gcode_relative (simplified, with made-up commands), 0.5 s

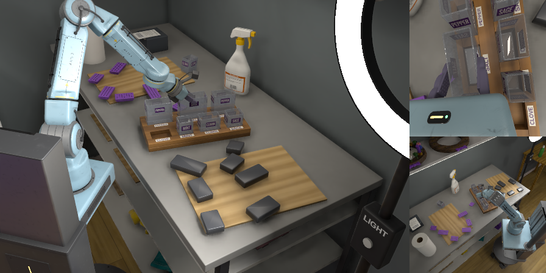R 440 -337 116, 37 -62 -69, -86 -52 0, 46. Base. Camera -869 -665 936, 79 17 -59, 23 -97 3

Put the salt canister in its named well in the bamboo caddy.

G91 G1 X-0.2 Y-0.4 Z-5.7 A0.0 B0.2 C0.0 S42.5
